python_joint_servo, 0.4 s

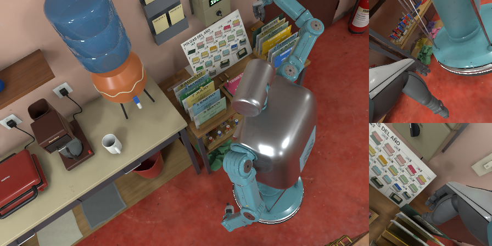R joints 124 98 -92 84 79 -85 11, 388 -652 1020, -17 8 -98, 88 -44 -19, 18, tips 14 29 125, 22 64 127, 4 61 127. L joints -17 14 9 52 83 -40 -128, 104 322 406, -8 12 -99, -57 81 14, 96, tips 15 12 123, 21 -106 124, 4 -106 125. Torso joints 241. Base. Camera -131 630 2327, 37 -33 -87, -85 -51 -17
right.servo_j([2.169, 1.704, -1.604, 1.466, 1.383, -1.488, 0.192])
right.gripper.move(0.018)
right.move_thumb(0.014, 0.029, 0.125)
right.move_index(0.022, 0.064, 0.127)
right.move_middle(0.004, 0.061, 0.127)
left.servo_j([-0.290, 0.241, 0.151, 0.910, 1.442, -0.690, -2.227])
left.gripper.move(0.096)
left.move_thumb(0.015, 0.012, 0.123)
left.move_index(0.021, -0.106, 0.124)
left.move_middle(0.004, -0.106, 0.125)
torso.move(0.241)
base.move(0.000, 0.000, 0.000)

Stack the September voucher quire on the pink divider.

right.servo_j([2.302, 1.967, -1.657, 1.605, 1.317, -1.238, 0.059])
right.move_thumb(0.015, 0.030, 0.124)
right.move_middle(0.004, 0.061, 0.126)
left.servo_j([-0.279, 0.241, 0.151, 0.886, 1.452, -0.689, -2.245])
torso.move(0.244)
